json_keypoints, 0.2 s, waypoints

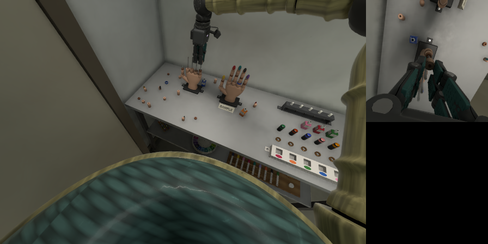R 763 226 972, -1 0 -100, -100 5 1, 17. Camera 115 29 1367, 51 23 -83, 41 -91 0
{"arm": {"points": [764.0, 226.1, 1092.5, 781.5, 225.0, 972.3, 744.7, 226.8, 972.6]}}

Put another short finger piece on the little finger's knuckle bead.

{"arm": {"points": [764.3, 226.0, 1086.2, 773.5, 225.3, 966.2, 753.3, 226.3, 966.3]}}
